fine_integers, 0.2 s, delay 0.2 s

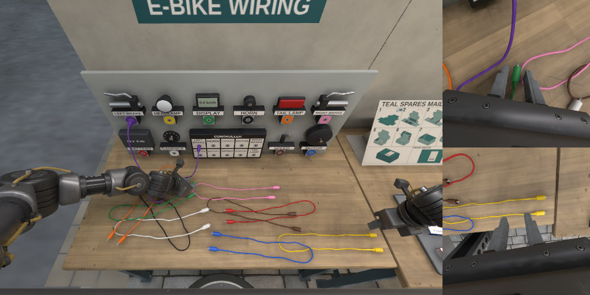R 324 -490 954, 10 1 -99, 10 -99 0, 28. L 537 130 823, 43 -40 -81, -68 -73 0, 28. Base. Head 0 52. Camera 126 0 1594, 62 0 -78, 0 -100 0
32408,-48967,95412,-31246,-1575,-1585,2844,53748,13034,82345,25944,-10272,8464,2761,0,0,0,-1,9004

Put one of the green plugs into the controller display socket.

32411,-48961,95409,-31246,-1575,-1582,2844,54730,14060,82296,25943,-10283,8471,2761,-2,0,0,-9,9007
